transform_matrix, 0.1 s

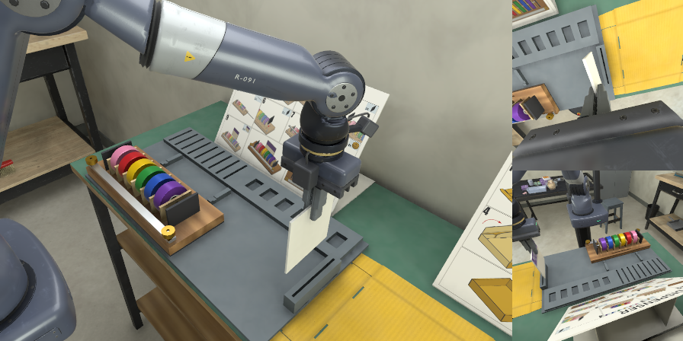R 513 -285 195, 0 0 -100, 4 -100 0, 3. Base. Camera 121 -549 637, 55 56 -61, 72 -70 1
matrix: 0.999 0.044 0.000 0.513 0.044 -0.999 0.003 -0.285 0.001 -0.003 -1.000 0.195; gripper: 0.003
base: 0.000 0.000 0.000

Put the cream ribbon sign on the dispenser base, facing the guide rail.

matrix: 0.988 0.152 -0.004 0.513 0.152 -0.988 0.010 -0.236 -0.003 -0.010 -1.000 0.208; gripper: 0.000
